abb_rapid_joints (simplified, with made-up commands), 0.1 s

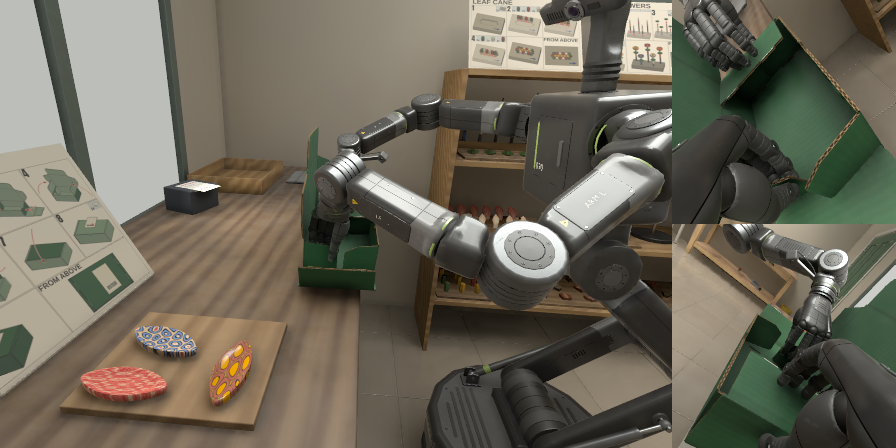R joints 99 38 -114 77 -12 49 86, 534 -80 859, -1 43 -90, -1 90 43, 54, tips 15 14 124, 21 79 126, 4 88 128, -12 80 122, -28 82 110. L joints 64 33 -48 81 83 -77 -54, 562 134 826, 14 1 -99, -7 100 0, 0, tips 16 -40 123, 21 -51 124, 3 -53 124, -12 -54 121, -28 -54 109. Torso joints 217. Base. Camera 506 849 1167, 6 -93 -35, -100 -8 4
T_ROB_R: MoveAbsJ [99.4,38.0,-113.7,76.7,-11.9,49.3,85.9], v10, fine, tool0;
T_ROB_R: g_MoveTo 54.4;
T_ROB_R: Set_thumb [14.7,14.0,124.4];
T_ROB_R: Set_index [20.7,79.1,125.7];
T_ROB_R: Set_middle [4.2,87.9,127.8];
T_ROB_R: Set_ring [-12.5,79.9,121.7];
T_ROB_R: Set_little [-27.9,81.9,109.6];
T_ROB_L: MoveAbsJ [63.5,32.6,-47.5,81.3,83.0,-77.3,-54.4], v10, fine, tool0;
T_ROB_L: g_MoveTo 0.0;
T_ROB_L: Set_thumb [15.6,-40.4,123.4];
T_ROB_L: Set_index [21.0,-51.4,124.5];
T_ROB_L: Set_middle [3.0,-52.7,124.4];
T_ROB_L: Set_ring [-12.2,-53.8,121.0];
T_ROB_L: Set_little [-27.5,-54.2,109.0];
Set_torso [217.4];
Set_base [0.0,0.0,0.0];

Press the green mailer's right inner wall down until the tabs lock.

T_ROB_R: MoveAbsJ [96.9,38.3,-111.5,75.5,-10.1,50.0,83.5], v100, fine, tool0;
T_ROB_R: g_MoveTo 58.7;
T_ROB_R: Set_thumb [14.7,10.0,124.4];
T_ROB_R: Set_index [20.6,82.6,125.6];
T_ROB_R: Set_middle [4.2,83.9,125.8];
T_ROB_R: Set_ring [-12.5,83.1,121.6];
T_ROB_R: Set_little [-27.8,84.7,109.5];
T_ROB_L: MoveAbsJ [63.0,32.5,-47.7,80.7,82.7,-76.9,-54.7], v50, fine, tool0;
T_ROB_L: Set_thumb [19.6,-77.3,101.4];
T_ROB_L: Set_index [18.9,-29.4,112.4];
T_ROB_L: Set_middle [4.8,-40.9,118.0];
T_ROB_L: Set_ring [-11.8,-49.0,118.9];
T_ROB_L: Set_little [-26.5,-52.2,108.0];
